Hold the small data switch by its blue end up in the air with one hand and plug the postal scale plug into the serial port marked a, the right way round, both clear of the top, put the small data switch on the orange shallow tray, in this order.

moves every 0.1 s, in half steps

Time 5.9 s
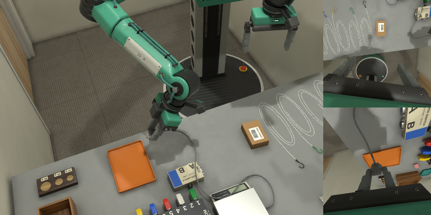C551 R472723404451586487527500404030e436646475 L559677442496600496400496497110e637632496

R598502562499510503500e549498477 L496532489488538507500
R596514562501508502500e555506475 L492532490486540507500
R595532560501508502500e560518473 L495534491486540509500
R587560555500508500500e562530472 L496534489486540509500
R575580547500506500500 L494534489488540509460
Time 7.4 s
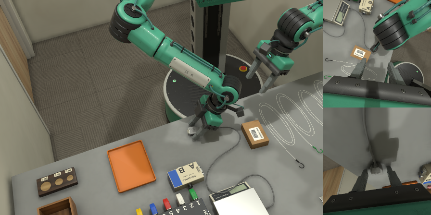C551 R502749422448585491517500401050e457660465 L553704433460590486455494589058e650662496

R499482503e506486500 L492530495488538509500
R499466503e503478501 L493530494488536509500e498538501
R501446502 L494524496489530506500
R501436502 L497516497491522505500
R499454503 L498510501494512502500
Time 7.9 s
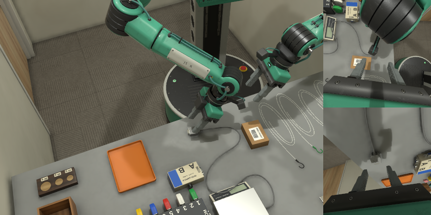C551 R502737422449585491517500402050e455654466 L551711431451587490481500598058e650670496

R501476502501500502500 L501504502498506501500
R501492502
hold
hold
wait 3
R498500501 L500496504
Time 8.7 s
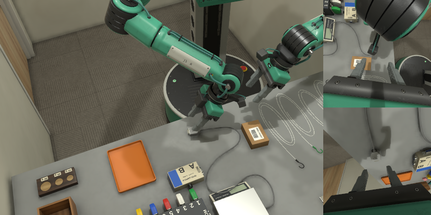C551 R502736422448585491517500402050e455652466 L551712431451587491482500598058e650671496

hold
hold
hold
R496498491502498493500
R491498476503496486540
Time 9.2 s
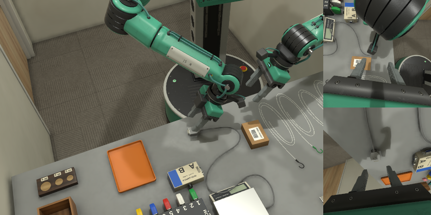C551 R502736422449586491518501402050e454653466 L551711432451587491482500598058e650671496

R482498453506494476540 L489504500
R474500431510490464540e461514510 L473512497
R466498410513488455531 L450524493
R462496399515486448500 L429534488
R461496395516486445500 L408544483500502500500e415520468
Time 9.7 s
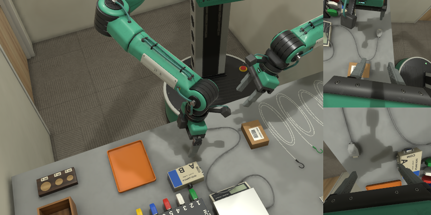C551 R494736402481598497527503404110e444658469 L542716430451587491482500598058e642674492

R462494399515486448500 L399552480e403522468
R470494413511488455500 L395554482500502500500e396524473
R477494432508490463500 L395552482
R488494457505494474500 L399548482498502501500
R495496481503496486500 L407546486
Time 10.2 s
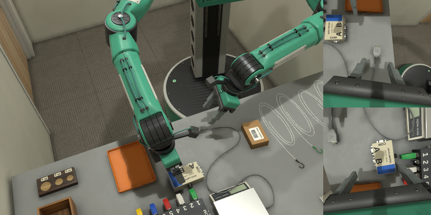C551 R486735381518598507537500407110e451668466 L514730424451587493485499599058e615680486

L427536489
L449524494
L473512497
L491504499
hold
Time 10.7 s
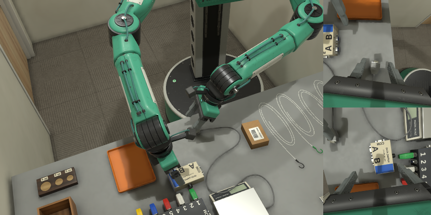C551 R486735380520598508538500407110e453669466 L502737422451587492485500599058e601683486

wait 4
R502496506
hold
hold
hold
R496498501 L508498504
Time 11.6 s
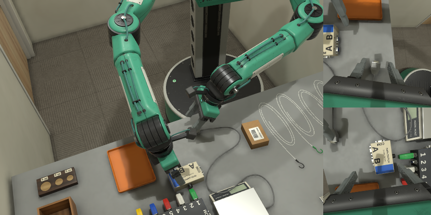C551 R486735380520598508538500407110e453669466 L502737422451587492485500599058e601683486

R493502498498502501500 L514502503
R493512498 L512510504e504504500
R496524501 L508520504e499510503
R499534503 L505532502e490516502
R501540504 L503540503
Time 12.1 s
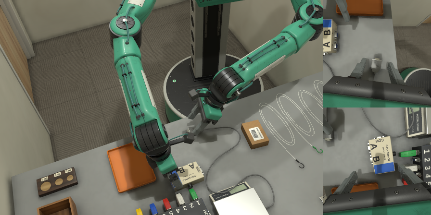C551 R484740379520598507537499407110e454672466 L504741422451587492485500599058e603685486

R503538503 L501538504
R503528503500502500500 L501530504
R502514506500506496500 L503516501
R501504508503510490485 L501508502
R501500508504516483500 L500502504500500500500
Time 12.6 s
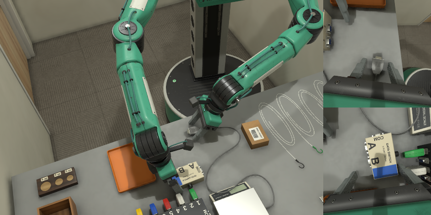C551 R484747380523597507533499406104e454676466 L504749422451587492485500599058e601689487

R505500509505520479476 L501498504500500500460
R506500511505524474500 L503496501500500500460
R506500511507524474486 L501496502500500500460
R504500509506522476500 L501498504500500500468
R505498507506518481500 L501498504
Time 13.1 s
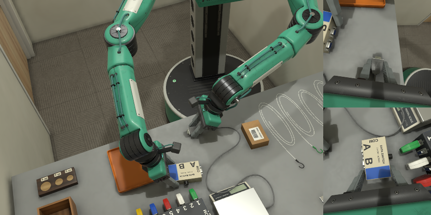C551 R485748381545589505513499401066e447681469 L504749423451587493485500599030e601689487

R505498507504512488500
R502498506
hold
hold
hold
R503498503
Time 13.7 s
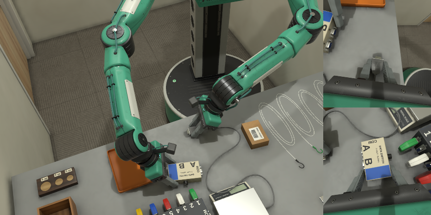C551 R486748381550587504508500400066e445682470 L504749423451587493485500599030e601689487

R503498501500500500460
R503498501500500500460
R503498501499500498460
R501498504500500500490
R501496504498500501490 L501494502
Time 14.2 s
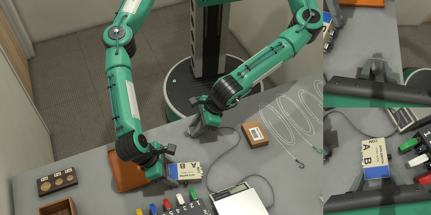C551 R486748381550587504508500400060e446683470 L504749423451587493485500599030e601689487

R501484504498500501490e503490497 L501482502
R501468504e501482497 L501464504
R500442506e490472502 L504444505499494503500
R502426512498504501500 L504434505500486504500
R501424525495510504500 L506446504499474509500
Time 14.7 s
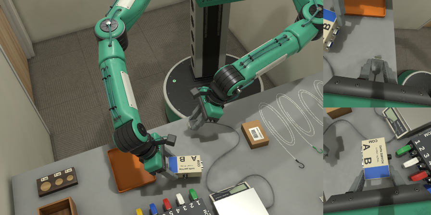C551 R486737382549587502506499400060e441676471 L504737423450586489477500597030e605684486

R499436543489518506500 L504464505498464511500
R498452563485526510500 L507478506495456515500e540486500
R498460575483530511500 L507482508496452517500
R502462585481532511500 L509484507496450517500
R501462589479536512500 L511484507496446518500
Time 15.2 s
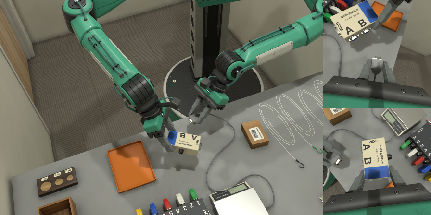C551 R486726400537590476481482403060e415666486 L506732424449578463439498579030e616680486

R502464578481532511500e448464549 L510482503496444518500
R501472559486524509500 L508480499496444518500
R501482536493514505500 L508482493496448517500
R501494519499506503500 L506482487497452516500
L503484490498464511500
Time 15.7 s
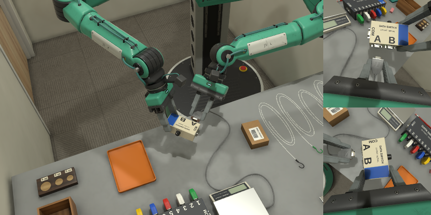C551 R486721411527589463468473409060e406660496 L507728422461569439411488544030e617683487

R503496503500500500500 L504490499496478508500e489506500
L504494505497488503500
hold
hold
L503498501
hold
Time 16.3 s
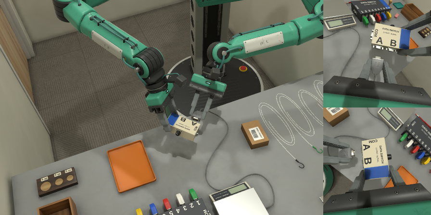C551 R486721411527589463468473409060e406660495 L508727422464568436408487537030e615684487

hold
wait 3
L501498497500502500500
L504496492500504500500
L502494489
L501494487497504499500
